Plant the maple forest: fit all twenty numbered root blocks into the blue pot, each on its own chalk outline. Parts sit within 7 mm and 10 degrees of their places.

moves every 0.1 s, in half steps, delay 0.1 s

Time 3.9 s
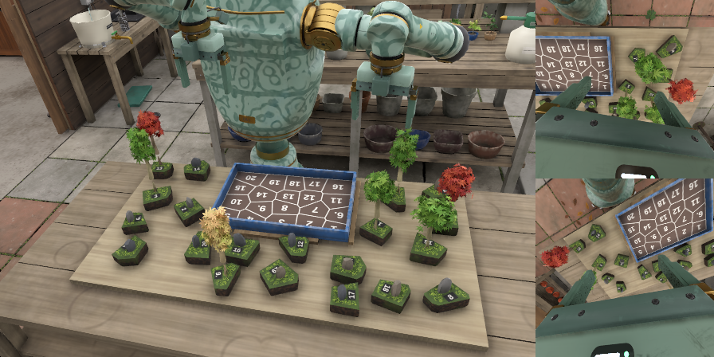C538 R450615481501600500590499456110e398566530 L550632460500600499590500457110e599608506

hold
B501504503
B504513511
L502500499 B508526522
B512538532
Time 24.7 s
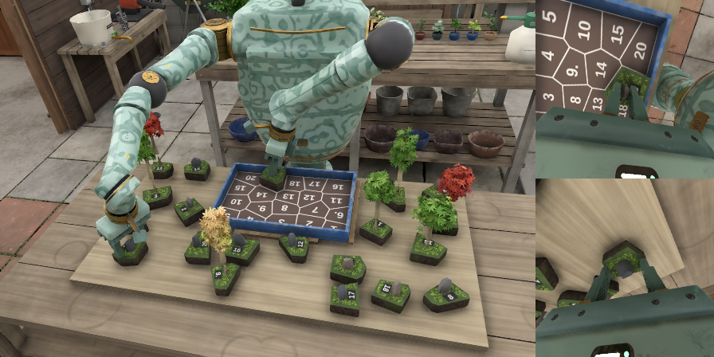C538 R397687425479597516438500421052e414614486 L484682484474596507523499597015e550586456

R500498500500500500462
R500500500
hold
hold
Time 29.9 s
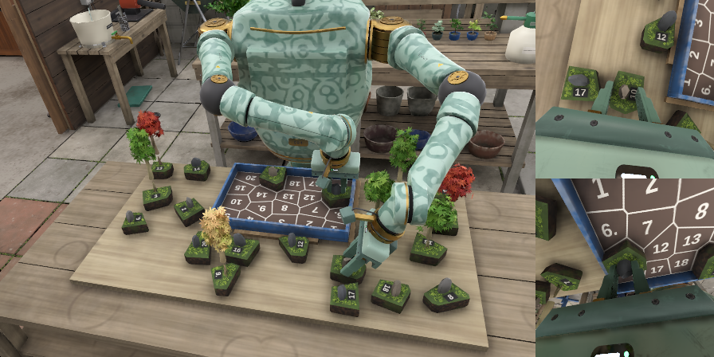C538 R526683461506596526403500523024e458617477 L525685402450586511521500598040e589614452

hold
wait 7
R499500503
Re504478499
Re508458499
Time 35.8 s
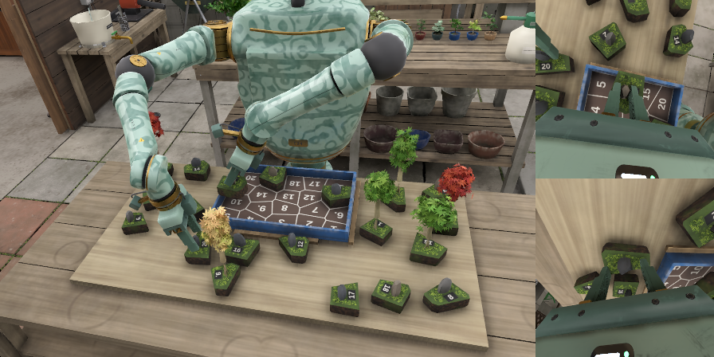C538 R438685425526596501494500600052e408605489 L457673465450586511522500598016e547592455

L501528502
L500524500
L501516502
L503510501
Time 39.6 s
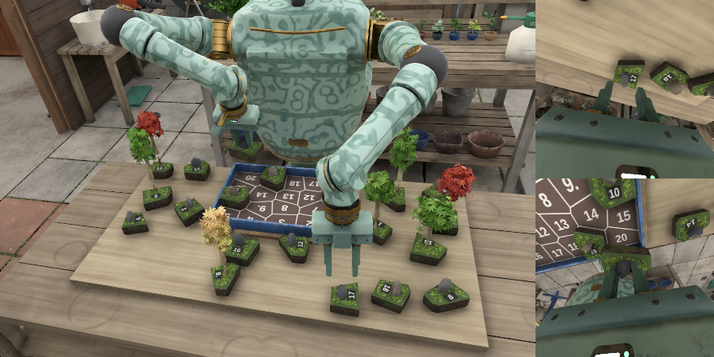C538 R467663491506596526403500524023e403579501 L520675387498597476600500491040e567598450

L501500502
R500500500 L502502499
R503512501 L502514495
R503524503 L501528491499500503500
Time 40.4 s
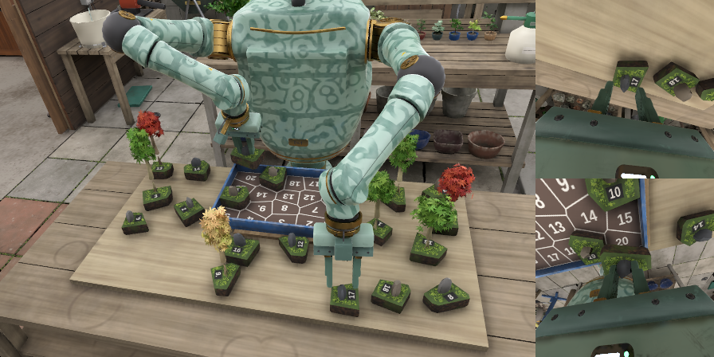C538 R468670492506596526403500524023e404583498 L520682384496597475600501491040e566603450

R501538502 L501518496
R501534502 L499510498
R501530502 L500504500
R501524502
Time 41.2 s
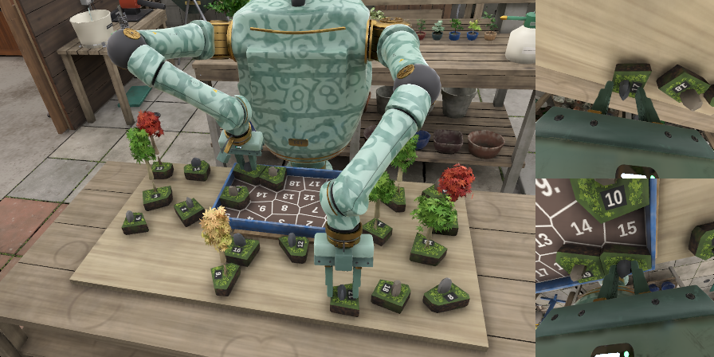C538 R467683492506596526403500524023e405591494 L521687383496597475600502491040e565607449

hold
R501500502500500500523 L498498501500500500460
hold
hold
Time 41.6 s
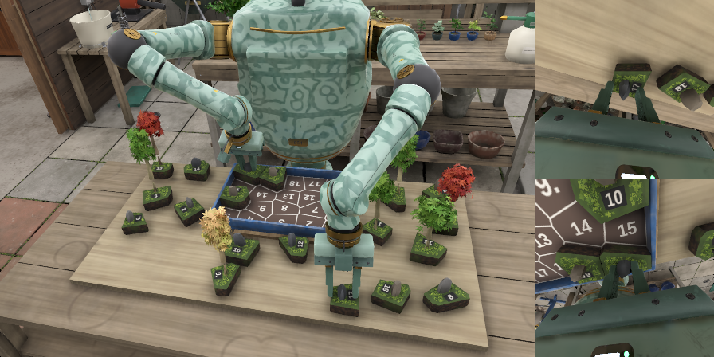C538 R467683492506596526403500524028e406591494 L521686383496597475600502491025e565607449

hold
hold
hold
R499484496 L503484501500498500500
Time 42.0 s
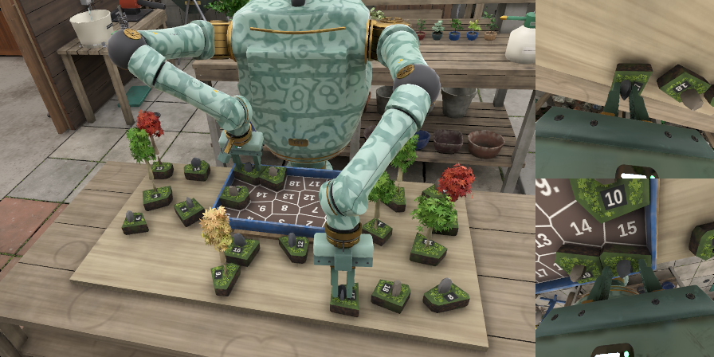C538 R467683492506596526403500524046e406591494 L520686383496597475600502491017e565607449

R497468492500500500494 L501466502500494500500
R492454484498496501500 L501448508500486500500
R482448479496488501500 L500440523500478500500
R464450464492472501500 L496436548500468500500e524446508
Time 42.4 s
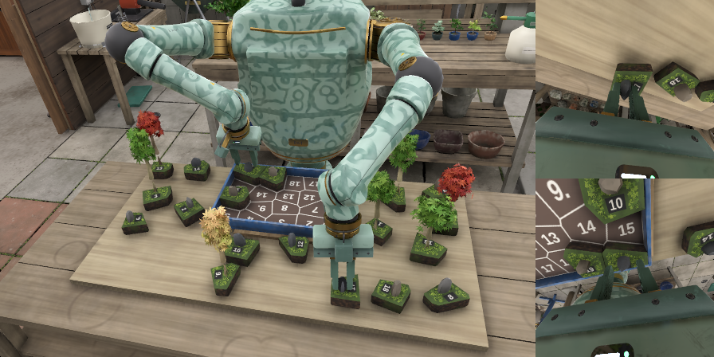C538 R466676489505597525402500522040e405588496 L520679384498597474600502498017e565603450

R445460453487458500500 L492438573500460500500e527442510
R426478441485450499500 L488448593500456500500
R411494434484444497500 L488458604500454500500
R406506431482440498500e457518534 L490466610500452500500
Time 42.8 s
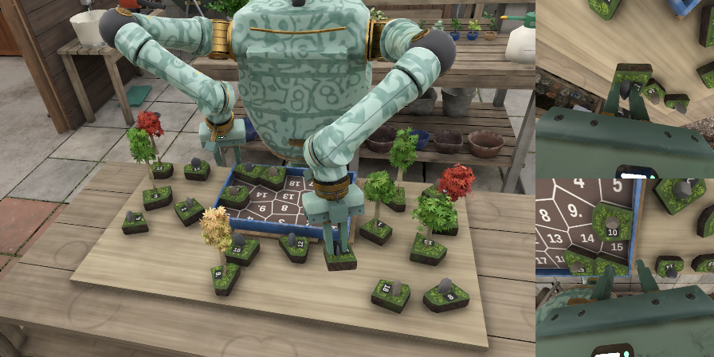C538 R454669478500599517400501491040e401581502 L518668400505597475597502526017e570591452

R408516433482440496500e449538535 L491474613500452500500
R417522438483444495500e454544531 L492480617500454500500
R428526447487452494500e461548527 L492486617503454501500
R447522459490464495500e474536518 L494490616503454501500
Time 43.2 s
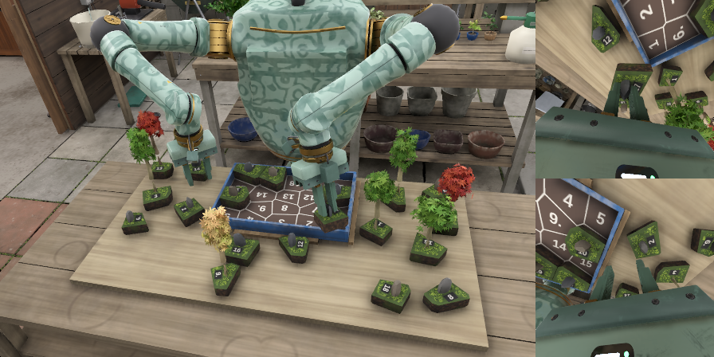C538 R435673465499600505412502452040e391587509 L516662423513596477583502556017e571580456

R465516474492476496500e485522512 L497492618500452500500
R483506487e495508504 L496494620500452500500
Re498506501 L496498620500452500500
L495500618501454502500
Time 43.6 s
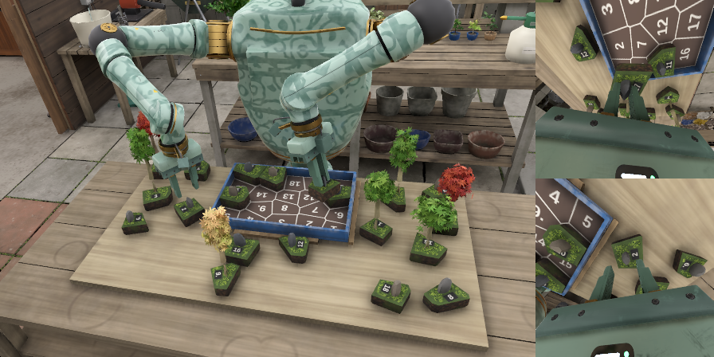C538 R429675460501600501420502440040e388592512 L515661447519597483559502580017e569575458

L495504618503454501500
L494506610503458501500
L497508599502462499500
L497506575502472499500
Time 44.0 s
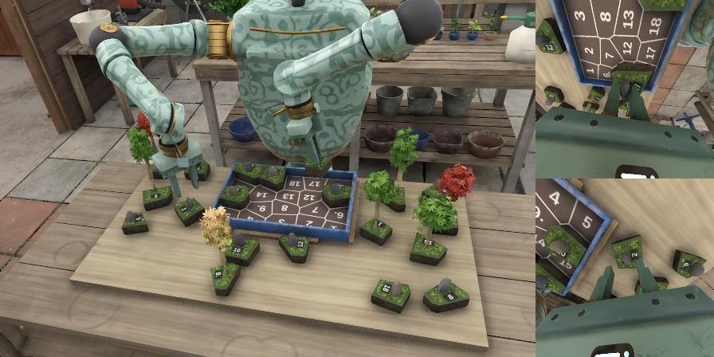C538 R429675460501600501420501440040e387593512 L514662470523597490532502595017e564576458

L497504552500482500500
L499502528
hold
L501500502
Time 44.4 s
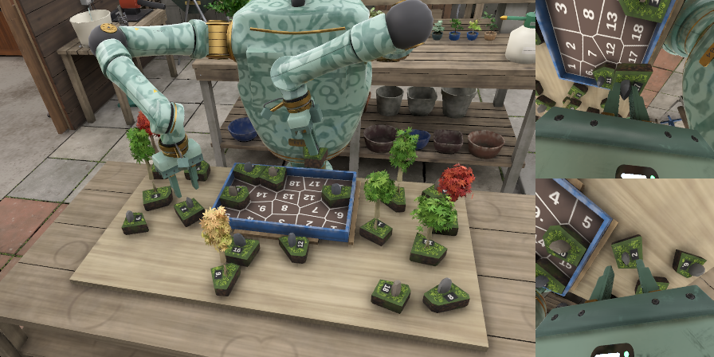C538 R429676460501600501420501440040e387593512 L514663479525597492521502598017e559577458

hold
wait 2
R498512501 L499510503503498501500
R496526501499498503500 L499522504504496501500
R496536501 L499534504504496501500
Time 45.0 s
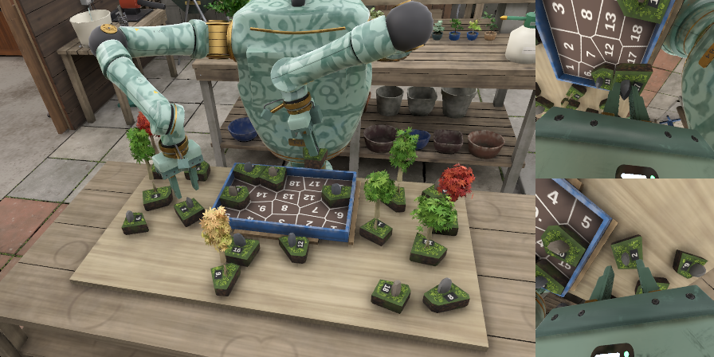C538 R429677460501600501420501440040e387593512 L514664479524597494520501598017e559578457

R498538501 L499540503
R501534502 L501544502
R500528500 L501544502
R500520500 L501540502
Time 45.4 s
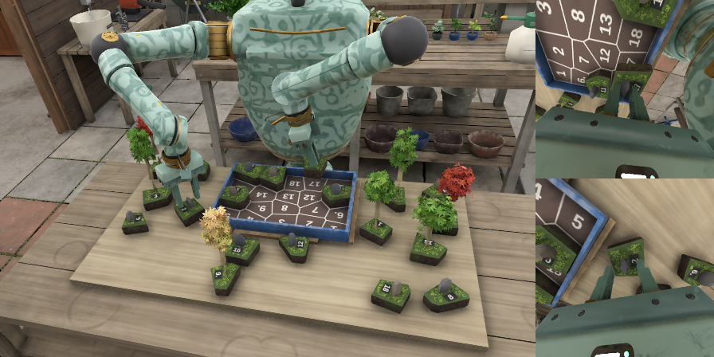C538 R428685460500600500420500439040e388597510 L514673479525597496519499598017e557584455

R500512500 L500534500
R501506502 L500528500
L501522502
L501516502
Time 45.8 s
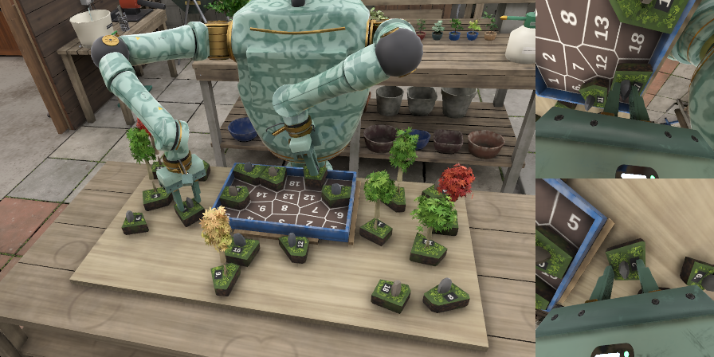C538 R428687460500600500421500439040e388599509 L514680479525597496519500598017e555589454

L500510500
L500504500
hold
R500498500500500500460 L501500502500500500515
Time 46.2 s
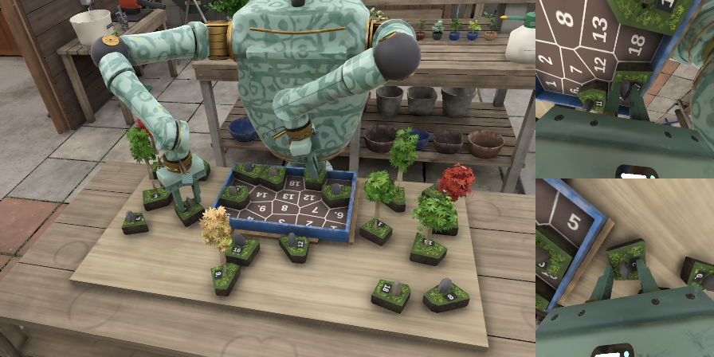C538 R428687460500600500421500439040e388599509 L514682479524597496519500598017e554591453

hold
hold
hold
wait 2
R501484502500502500500 L496484501
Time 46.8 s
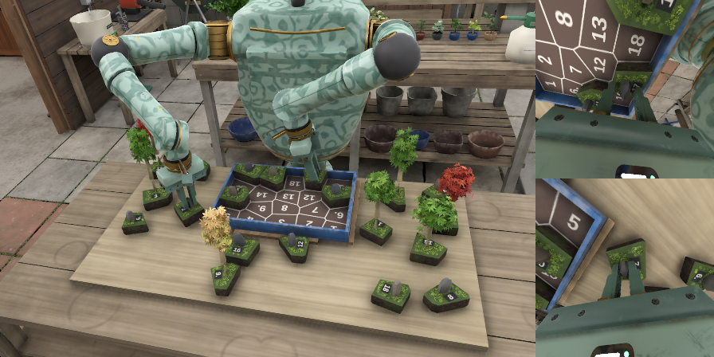C538 R428687460500600500421500439014e388599509 L514682479525597496519500598032e554591453

R503466501500506500500 L492468501500500500508
R506444500500526500500 L489452498501494502500
R515426495500548500500 L490446489501488502500
R533420486500564500500 L496444465499480504500
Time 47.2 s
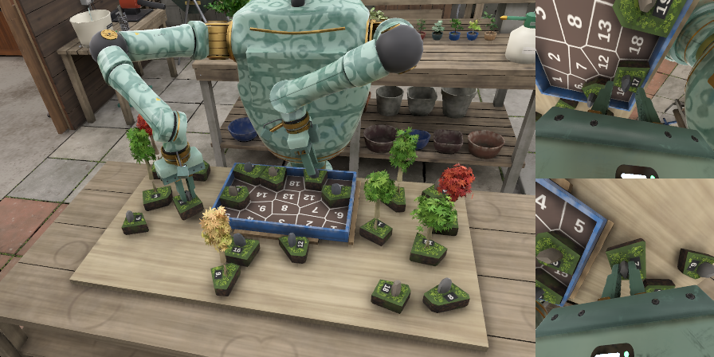C538 R429679460500600500413500450014e387596511 L512675479524597497516499599040e555588454

R550420480500572500500e527462480 L505448441500474506500
R567430474500574500500e537464468 L513458417501468508500
R577440473498576501500e547470458 L521470404501464508500
R586454472500576500500e553480452 L527482395498464507500
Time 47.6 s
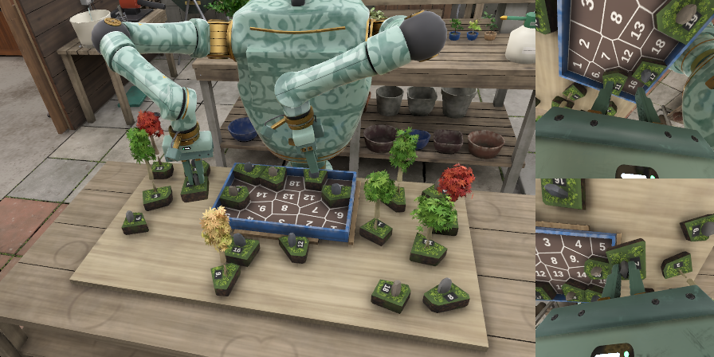C538 R440664456500600500400500499014e392588507 L513665465519598502496499600040e566583455

R589464471499576498500e557486450 L531490394498464507500
R593476469499576498500 L532498393498464507500
R595482469498576501500 L534504393496464508500
R596490472498576501500 L537508394494464506500
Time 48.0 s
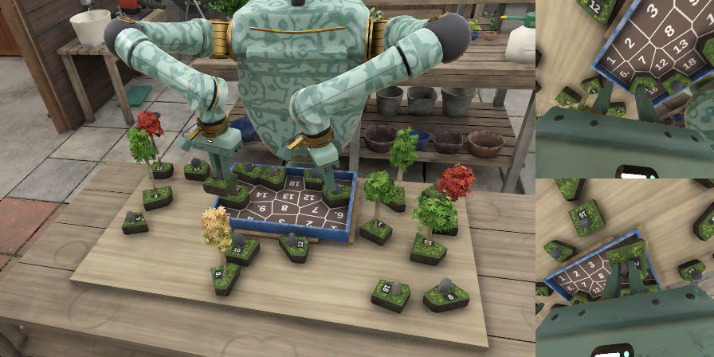C538 R459657449501600500414500552014e404585497 L519664443513599506470498595040e577584455

R598498476497576499500 L537510394494464506500
R596506479499576498500 L537512396494464508500
R597512481500576500500 L542514396494464506500
R598516484498576501500 L545518399494464506500
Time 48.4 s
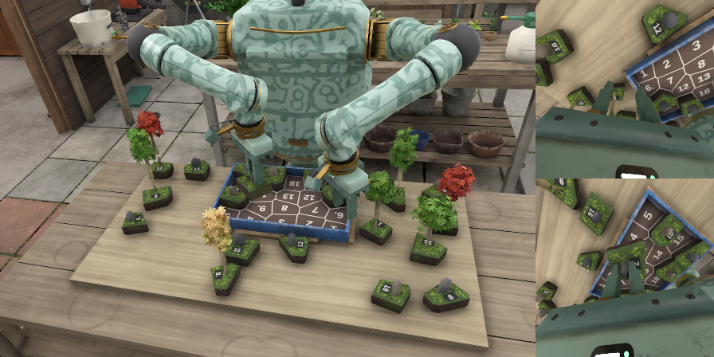C538 R479657444500600500454500589014e420587487 L527666421506600506446498584040e582589454

R597518487498574501500 L547520399494464506500
R590520490497568499500 L550522402491462505500
R577520490497560499500 L551524404491464505500
R557516493497546499500 L547522411491468505500
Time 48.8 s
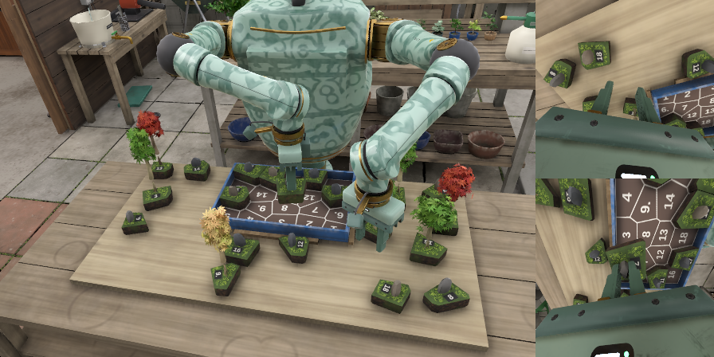C538 R499662441499600500504500600014e438591480 L538671400501600503425498567040e582596452

R537510497500532500500 L543520423492472503500
R519504500500516500500 L532516446494482500500
L520512466
L507504485
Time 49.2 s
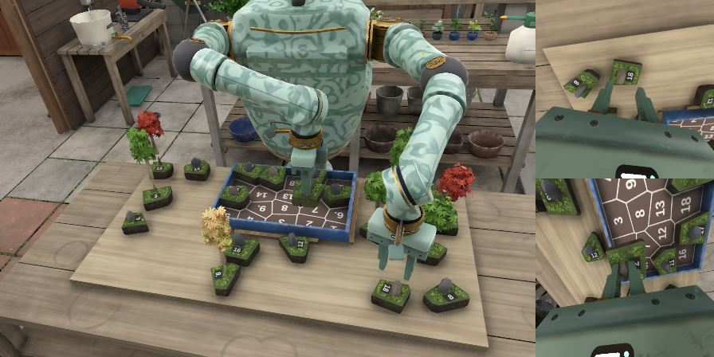C538 R506664440499600500523500597014e447594478 L547675386498600500415499553040e578604450

L501500496500500500500
hold
hold
hold
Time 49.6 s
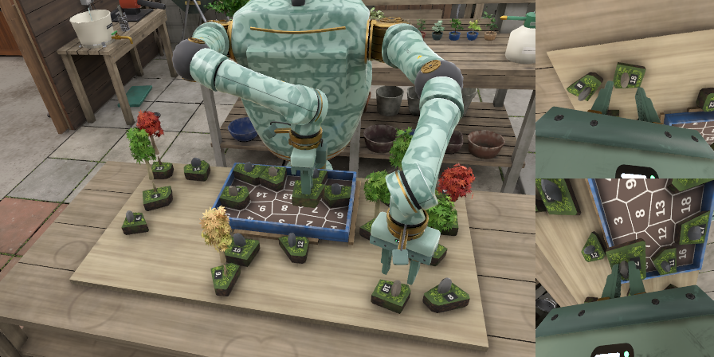C538 R506664440499600500523501597014e447594478 L548675384498600500415499553040e576606450

hold
R499512498501500497500 L499514503
R501526496 L499530503
R501538496501500497500 L499540503502498499500
R501540497 L501536502
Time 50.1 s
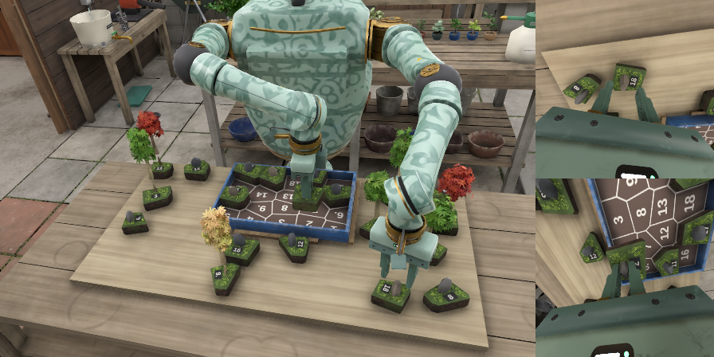C538 R506667439501600500523500597014e447597478 L547679384499600500415499553040e575608450

R502542499 L501534502
R503540501 L499528503
R501538502 L499520503
R499536503 L500510500
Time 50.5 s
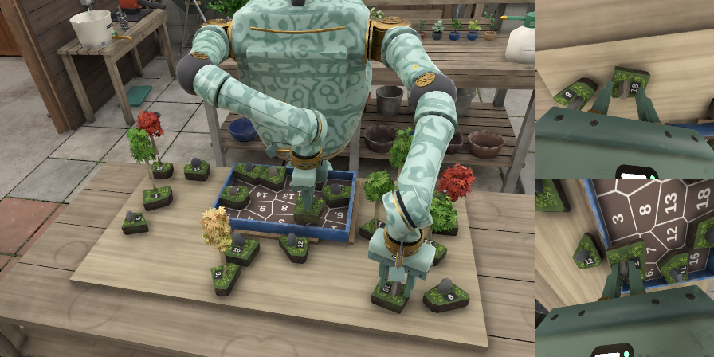C538 R506677439501600500523499597014e447602477 L548686385499600501415499552040e574612449

R501530502 L500504500
R501522502
R500514500
R500510500
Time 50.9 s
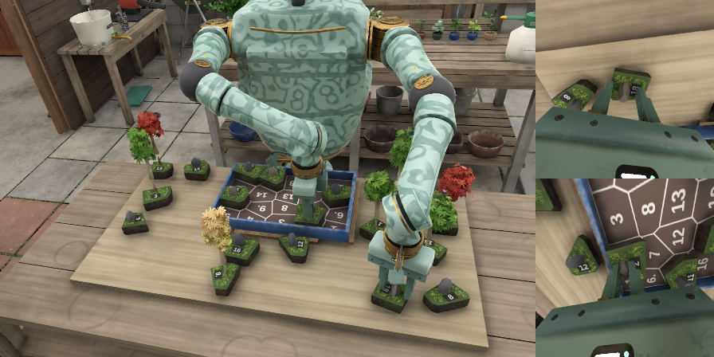C538 R506683439501600500523499597014e448607477 L548687384499600500415499552040e573613449

hold
hold
R499500503500500500518 L501498502500500500460
hold
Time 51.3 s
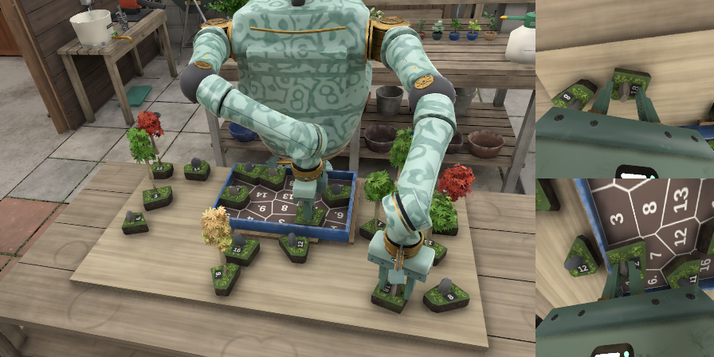C538 R506684439501600500523499597014e448607477 L548687384499600500415499552040e573613449

hold
hold
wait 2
R500484500499500498500 L498484501
R500468500499500496500 L499466503
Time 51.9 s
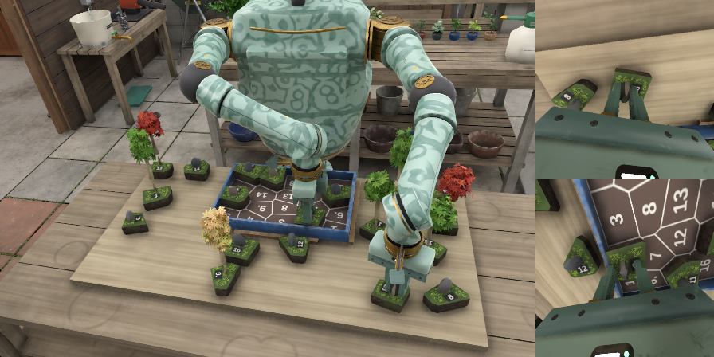C538 R506684439501600501523499597032e448608477 L548687384499600500415499552016e573613449

R499460496497500491500 L497448510
R495462493496498482520 L490440520500502500500
R483468483495498474500 L477440542500512500500
R473476471494496470500 L461444565500524500500
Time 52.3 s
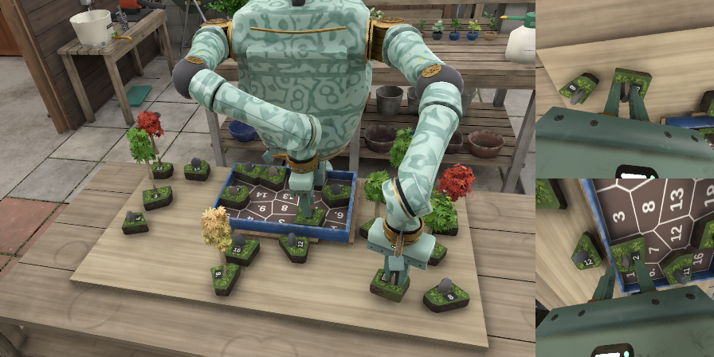C538 R506677438508600498522500597050e443605477 L547678386499600500415499553016e577607450

R465486459492496467500 L453452584502532499500
R461494454493496462500 L448462594502536499500
R457504451492496460500 L446470600503538501500
R460510453493498462500 L444474600503538501500e510462511
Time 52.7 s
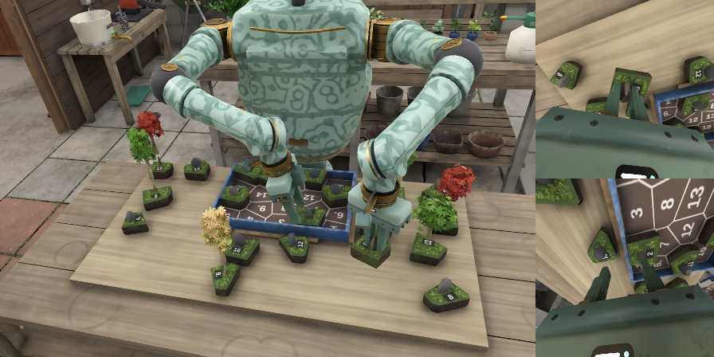C538 R500674432528596495520499598052e428610480 L539669399499600500426500567016e585596453

R467510461495498474500 L445478602503538501500
R476508473495498485500 L447484603502538499500
R487504488 L450488605502538499500
L451490606502540499500
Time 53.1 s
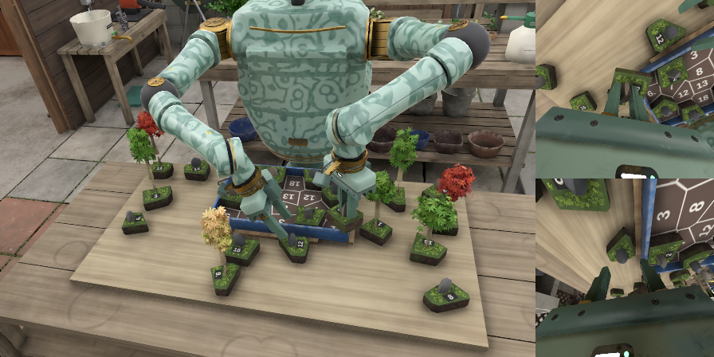C538 R492676422549587492518499598052e421619483 L526664422499600500449500586016e587589455

L449494607503540501500
R501500502 L449498607503538501500
L451500606502538499500
L453502608502538499500
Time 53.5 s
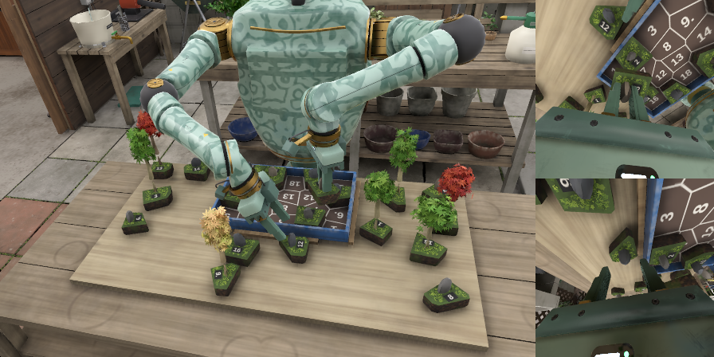C538 R491676421550586491518500598052e420619483 L515663444499600501475499597016e583586455

L454502610503538501500
L453502608503538501500
L457502600502536499500
L462504590502532499500
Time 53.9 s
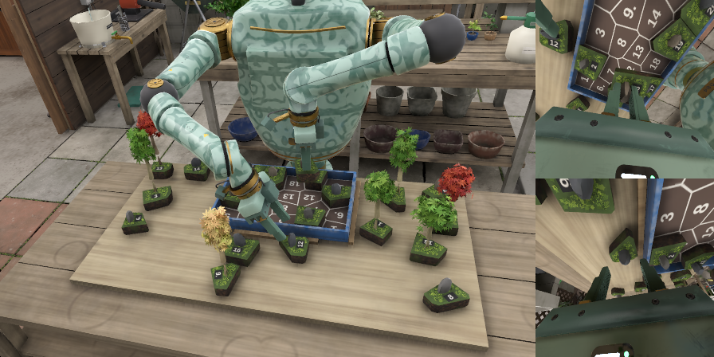C538 R491676421550586491518500598052e420619483 L506663466500600501502499600016e573584454

L471504569501524502500e449494505
L481502547501516502500
L492500524
hold
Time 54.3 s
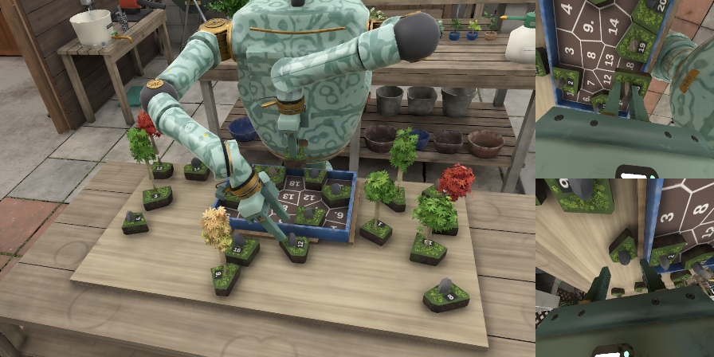C538 R491676421550586491518500598052e420619483 L500664481500600501520499598016e562583455

hold
hold
R506510500 L497508499502502499500
R513520500502502499500 L497520499
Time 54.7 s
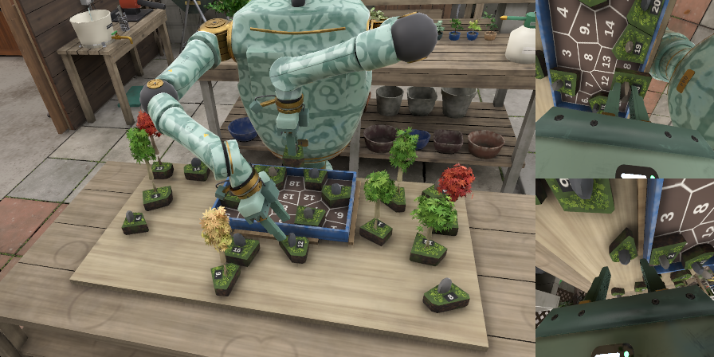C538 R491676421550586491518500598052e420619483 L499664482500600501521499598016e561583455

R518528498 L499532498501500502500
R520530497 L499538498
R518530498 L500542500
R515526499 L501542502
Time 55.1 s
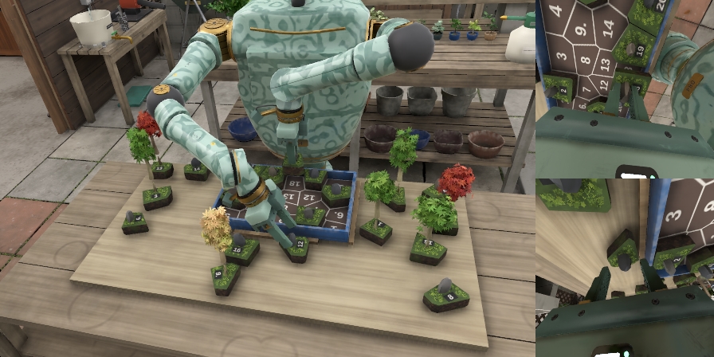C538 R495682421550586491518499598052e423622482 L499671481499600502521498598016e560587454

R511518500 L501540502
R506508500 L500536500
R504502501 L501530502
L501522502
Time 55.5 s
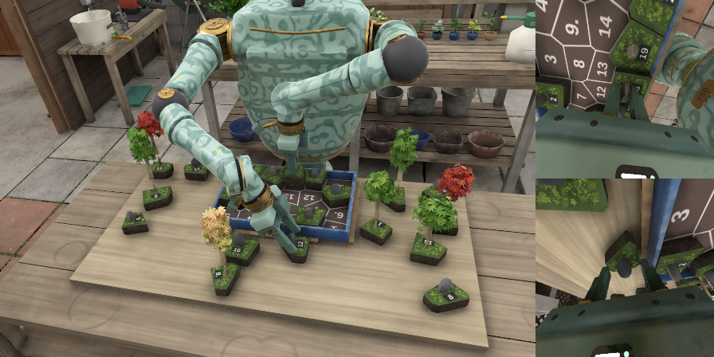C538 R497686420550586491519499598052e426625481 L499680481499600502521498598016e558592452

R501500502 L501516502
L500510500
hold
hold
